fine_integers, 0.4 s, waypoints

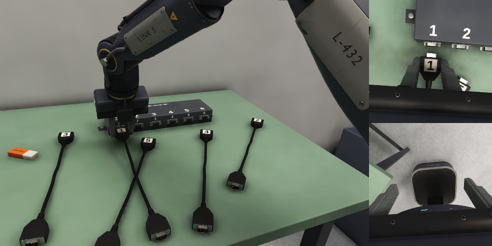R 445 6 222, 0 0 -100, 0 -100 0, 110. L 293 762 32, 27 26 -93, 70 -71 1, 33. Camera -190 401 346, 83 34 -44, 40 -92 5
44539,560,22165,31407,10,-31,11000,29257,76249,3196,-27337,-11260,-5345,3276

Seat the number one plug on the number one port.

44522,557,22173,31415,9,-16,11000,29399,76429,2845,-27301,-11284,-5351,2189
